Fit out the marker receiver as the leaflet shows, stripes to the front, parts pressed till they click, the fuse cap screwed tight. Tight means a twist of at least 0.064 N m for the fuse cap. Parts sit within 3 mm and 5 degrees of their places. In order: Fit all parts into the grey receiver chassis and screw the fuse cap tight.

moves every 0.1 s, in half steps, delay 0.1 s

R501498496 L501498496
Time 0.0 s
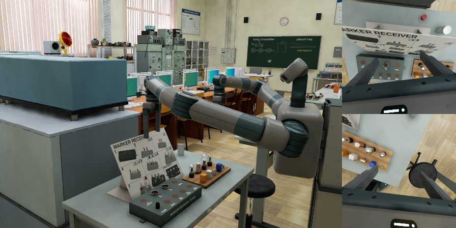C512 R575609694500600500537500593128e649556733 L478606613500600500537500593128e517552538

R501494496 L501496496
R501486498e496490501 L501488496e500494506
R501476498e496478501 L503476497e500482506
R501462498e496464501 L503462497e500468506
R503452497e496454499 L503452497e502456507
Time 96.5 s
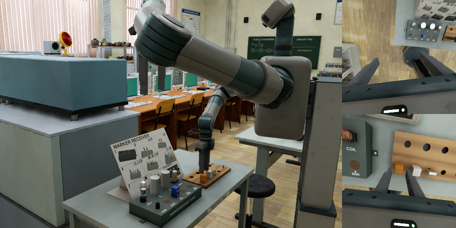C512 R547657613500600500558500581042e582556683 L486534499500600500537500593128e497492419

R502556501
R503544499
R502526501
hold
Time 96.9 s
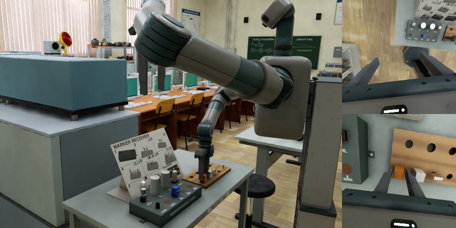C512 R547666613500600500558500581042e582561681 L486534499500600500537500593128e497492419

hold
hold
hold
R503498499500500500473
hold
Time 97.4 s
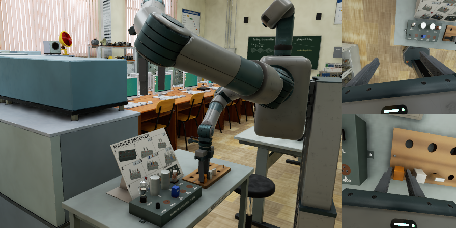C512 R547667613500600500558500581042e582562680 L486534499500600500537500593128e497492419

hold
hold
R500488500
R500468500
R492446486
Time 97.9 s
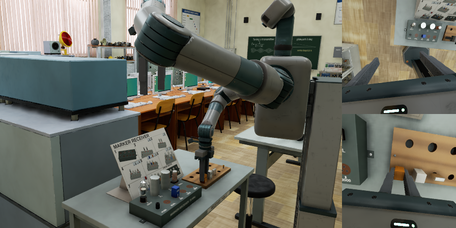C512 R547667613500600500558500581027e582562680 L486534499500600500537500593128e497492419

R477430464
R459430436e424476468
R443440411
R432456394
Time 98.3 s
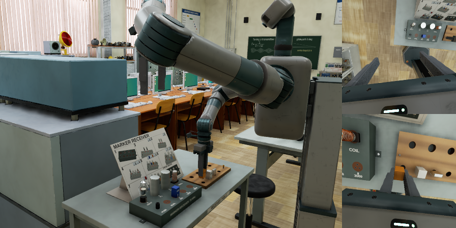C512 R544657608500600500558500581027e577558679 L486534499500600500537500593128e497492419

R426468388
R425474385
R425478385
R428480389
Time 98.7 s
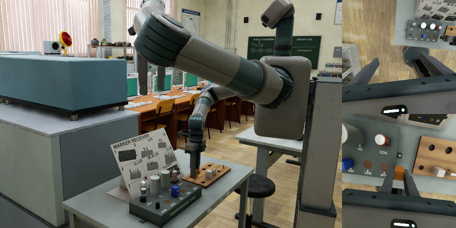C512 R533652592501600500558499581027e558559666 L486534499500600500537500593128e497492419

R433484397
R445494416
R465510445
R483516470
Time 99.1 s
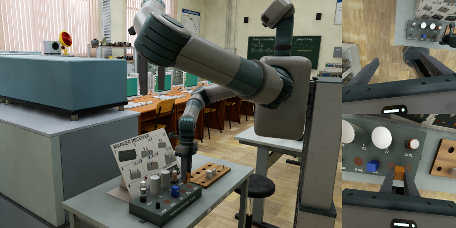C512 R520649572501600501558499581027e544561651 L486534499500600500537500593128e497492419

R494512487
hold
hold
R502500501
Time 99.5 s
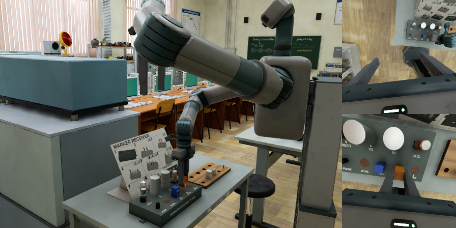C512 R517651568500600500558500581027e542562647 L486534499500600500537500593128e497492419

hold
hold
hold
R504510501
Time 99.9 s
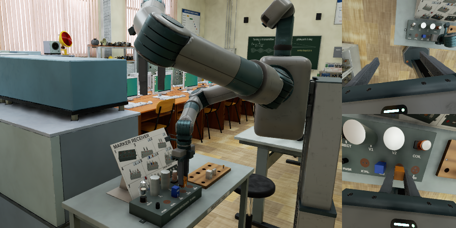C512 R517651568500600500558500581027e542563647 L486534499500600500537500593128e497492419

R504522501
R504530501
R502530501
R502528501
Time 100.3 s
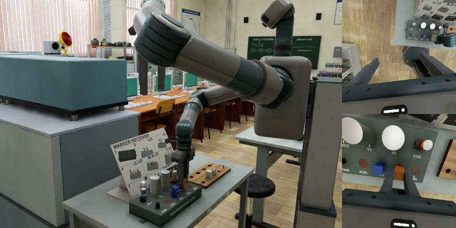C512 R517654568500600500558500581027e543564646 L486534499500600500537500593128e497492419

R502526501
R502526501
R502528501
R502528501
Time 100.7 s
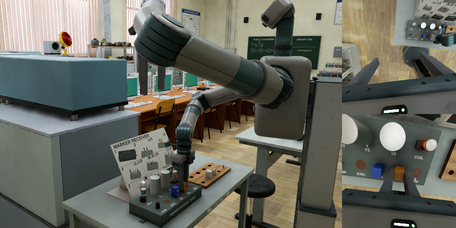C512 R517658568500600500558500581027e543567645 L486534499500600500537500593128e497492419

R502526501
R504512501
R504498501
R504496501
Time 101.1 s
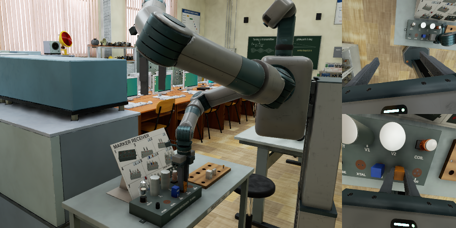C512 R517658568500600500558500581027e543567645 L486534499500600500537500593128e497493419

hold
hold
hold
R502494501
